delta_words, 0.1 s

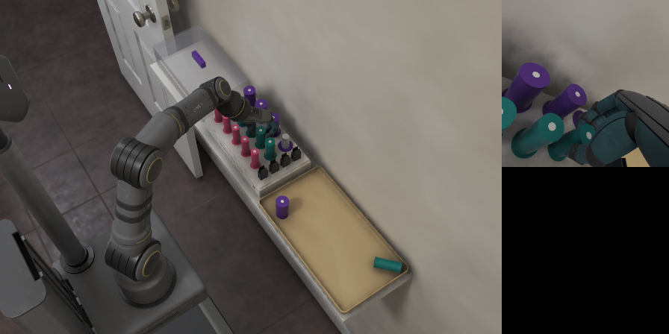R -28 1249 936, 0 100 0, 100 0 5, 20, tips 12 22 105, 18 54 105, 3 55 105. Base. Camera 1347, -4 83 55, 100 4 0

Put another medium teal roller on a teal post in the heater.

R down 1 close 15t500506499i500497499m500497499 B500500500
